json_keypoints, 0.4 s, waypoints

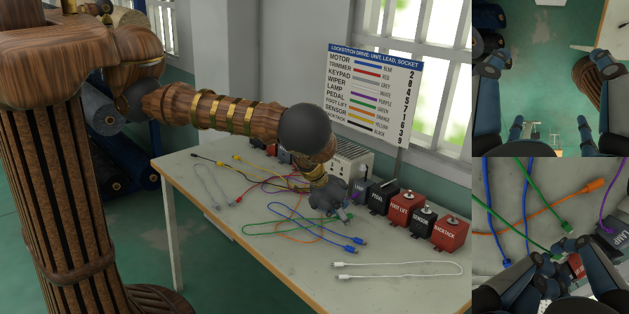R 621 -524 845, 45 -25 -86, 75 -41 52, 0, tips 0 33 125, 14 0 168, 0 -29 68, -14 0 167. L 400 649 1162, 0 0 -100, 67 -74 0, 195, tips 0 110 179, 110 0 179, 0 -110 179, -110 0 179. Base. Camera -351 -1149 1640, 57 69 -45, 77 -64 -2
{"right": {"points": [567.1, -494.4, 948.2, 613.9, -519.8, 840.1, 628.9, -528.0, 850.4], "thumb": [0.0, 32.6, 125.1], "index": [13.5, -0.1, 167.5], "middle": [-0.4, -28.7, 68.0], "ring": [-14.0, 0.0, 167.4]}, "left": {"points": [399.4, 649.8, 1282.0, 471.8, 569.5, 1162.4, 327.2, 729.2, 1161.6], "thumb": [0.0, 109.7, 178.8], "index": [109.8, 0.0, 178.8], "middle": [0.0, -109.7, 178.9], "ring": [-109.8, 0.0, 178.8]}, "base": [0.0, 0.0, 0.000]}

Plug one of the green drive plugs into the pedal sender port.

{"right": {"points": [580.9, -508.7, 964.8, 627.9, -526.7, 855.4, 644.3, -532.7, 865.2], "thumb": [0.0, 33.5, 123.0], "index": [-1.4, -0.1, 156.9], "middle": [0.8, -23.6, 53.7], "ring": [0.9, 0.0, 156.9]}, "left": {"points": [399.1, 650.2, 1281.9, 471.5, 569.8, 1162.4, 326.9, 729.5, 1161.5]}, "base": [0.5, -0.1, 0.001]}
